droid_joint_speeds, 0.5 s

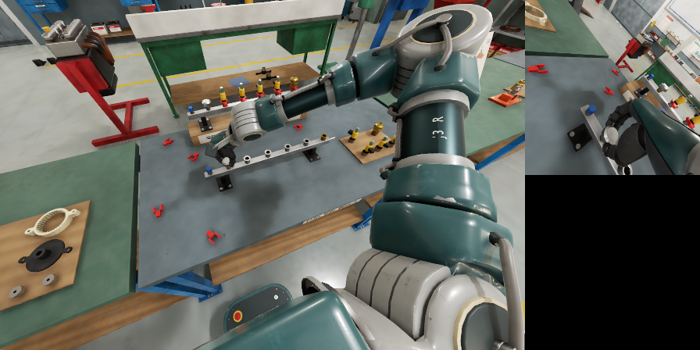R joints 116 41 -128 116 64 -39 62, 526 -62 108, -1 1 -100, 88 47 0, 25, tips 13 25 124, 24 65 126, 5 66 125, -10 43 56, -22 42 51. Torso joints 719. Base. Camera 123 -31 552, 55 -22 -80, -37 -93 0

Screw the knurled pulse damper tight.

[-0.25, -0.48, 0.36, -0.11, 0.06, -1.52, 1.96, 0.89, 0.000, -0.003, 0.002, 0.000, 0.000, 0.000, 0.000, 0.000, 0.000, 0.000, 0.000, 0.000, 0.000, 0.000, 0.000, 0.000, 0.000, 0.000, 0.000]
